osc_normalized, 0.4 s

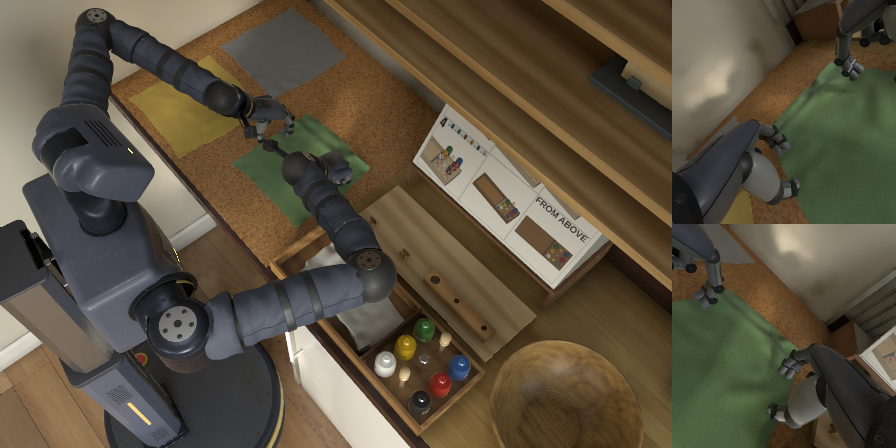R 525 42 31, 1 1 -100, 96 29 2, 44, tips 15 17 125, 24 76 125, 6 77 126, -10 40 66, -21 39 60. L 493 235 30, 2 0 -100, -100 5 -2, 43, tips 15 -17 124, 24 -76 125, 6 -76 126, -10 -40 66, -21 -39 60. Base. Camera 67 -691 1332, 27 42 -87, 84 -55 0

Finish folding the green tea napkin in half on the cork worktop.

[0.009, -0.006, -0.067, -0.008, 0.007, 0.000, 0.08, 0.000, 0.000, 0.000, 0.000, 0.000, 0.000, 0.000, 0.000, 0.000, 0.000, 0.000, 0.000, 0.000, 0.000, 0.000, -0.001, -0.006, -0.072, 0.000, 0.000, 0.000, 0.09, 0.000, 0.000, 0.000, 0.000, 0.000, 0.000, 0.000, 0.000, 0.000, 0.000, 0.000, 0.000, 0.000, 0.000, 0.000, 0.000, 0.000, 0.000]
